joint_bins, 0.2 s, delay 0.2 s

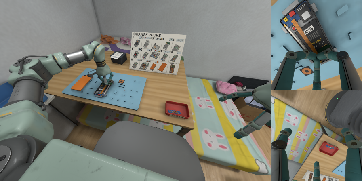R joints 113 67 -86 130 -113 130 109, 334 -307 198, 0 0 -100, 0 100 0, 142, tips 0 -82 147, 71 41 147, -71 41 147. L joints 85 55 -86 92 -128 110 91, 518 351 37, 0 0 -100, 1 100 0, 3, tips 0 10 132, 9 -5 132, -8 -4 132. Torso joints 245. Base. Camera 101 21 499, 64 17 -75, 26 -97 0

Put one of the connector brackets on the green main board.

128 128 128 128 128 128 128 255 128 128 128 128 128 128 128 128 128 128 128 128 128 128 128 128 0 128 128 128 128 128 128 128 128 128 128 128 128 128
